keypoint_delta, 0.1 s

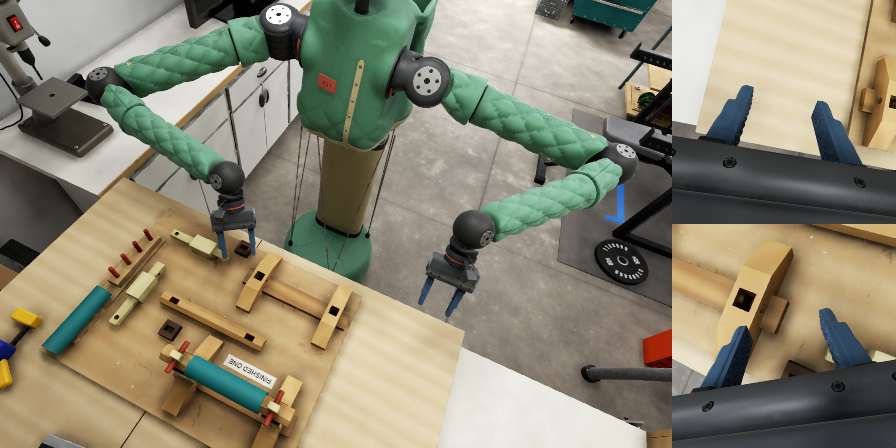R -180 911 503, 13 79 -59, -98 4 -17, 66. L 322 820 333, -22 82 -53, -92 0 39, 58. Base. Camera 1018, 8 83 56, 100 -10 0

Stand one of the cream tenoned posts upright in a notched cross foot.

R456501510524496519531497490 L500500500500500501500500501 B500500500
